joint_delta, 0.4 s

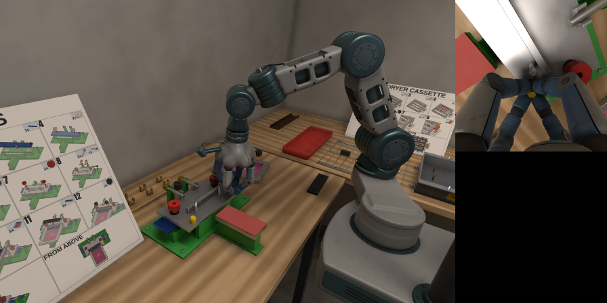R joints 66 -106 24 98 5 57 113, 449 92 90, 4 -3 -100, 21 -98 4, 9, tips 0 -14 156, 16 0 157, 0 14 156, -13 0 157. Torso joints 586. Base. Camera 78 683 551, 50 -75 -44, -82 -57 5

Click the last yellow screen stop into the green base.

R500500500500499499500512t500493500i507500500m500507500r492500500 B500500500
